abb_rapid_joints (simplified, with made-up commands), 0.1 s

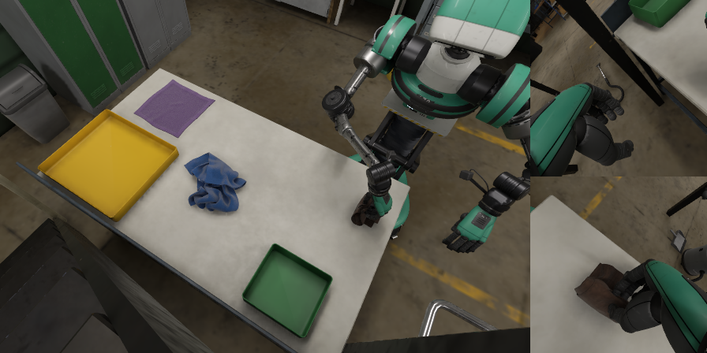R joints 74 7 -62 72 69 -93 -40, 508 41 83, 3 -37 -93, -11 92 -37, 8, tips 17 38 123, 21 61 125, 4 62 124, -13 58 122, -28 60 109. L joints 25 54 -4 125 48 -90 30, 480 295 150, -2 -1 -100, -100 0 2, 41, tips 15 -19 124, 21 -75 125, 4 -74 125, -13 -75 122, -28 -77 109. Torso joints 230. Base. Camera 1090 26 1044, -40 -30 -86, -62 79 1
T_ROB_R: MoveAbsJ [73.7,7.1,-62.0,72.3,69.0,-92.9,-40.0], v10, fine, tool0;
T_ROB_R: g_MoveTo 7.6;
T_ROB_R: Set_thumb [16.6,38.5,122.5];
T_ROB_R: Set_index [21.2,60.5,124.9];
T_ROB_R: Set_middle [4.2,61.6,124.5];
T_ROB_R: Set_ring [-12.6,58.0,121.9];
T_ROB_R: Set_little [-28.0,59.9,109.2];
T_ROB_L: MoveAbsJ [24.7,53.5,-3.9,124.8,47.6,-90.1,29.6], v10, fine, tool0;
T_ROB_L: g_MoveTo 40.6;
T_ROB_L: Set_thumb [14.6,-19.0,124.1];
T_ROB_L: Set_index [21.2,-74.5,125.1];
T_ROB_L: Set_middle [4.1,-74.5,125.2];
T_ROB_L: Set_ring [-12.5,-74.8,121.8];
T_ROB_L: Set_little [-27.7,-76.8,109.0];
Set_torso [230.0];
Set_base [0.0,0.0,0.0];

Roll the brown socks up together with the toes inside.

T_ROB_R: MoveAbsJ [78.6,-3.5,-69.9,61.4,66.3,-93.9,-37.4], v500, fine, tool0;
T_ROB_R: g_MoveTo 0.3;
T_ROB_R: Set_thumb [16.6,48.5,119.5];
T_ROB_R: Set_index [20.9,55.1,123.3];
T_ROB_R: Set_middle [3.7,57.8,123.5];
T_ROB_R: Set_ring [-12.5,57.3,121.7];
T_ROB_R: Set_little [-27.0,58.9,109.2];
T_ROB_L: MoveAbsJ [24.8,53.5,-3.9,124.8,47.7,-90.2,29.6], v10, fine, tool0;
T_ROB_L: g_MoveTo 40.2;
T_ROB_L: Set_thumb [14.8,-19.2,124.2];
T_ROB_L: Set_index [21.2,-74.3,125.1];
T_ROB_L: Set_middle [4.1,-74.7,125.2];
T_ROB_L: Set_ring [-12.5,-75.1,121.8];
T_ROB_L: Set_little [-27.6,-76.9,108.9];
Set_base [-0.1,-0.2,0.0];
